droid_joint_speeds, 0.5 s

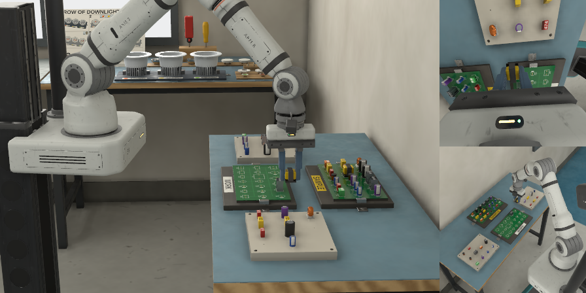R joints 20 43 94 0 42 62, 611 -196 96, 1 -1 -100, -99 -15 -1, 25. Torso joints 546. Base. Camera 671 -1866 680, -13 95 -29, 99 13 -1

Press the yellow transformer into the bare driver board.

[-0.30, -0.24, 0.51, -0.01, -0.26, 0.31, 1.00, 0.000, 0.000, 0.000, 0.000]
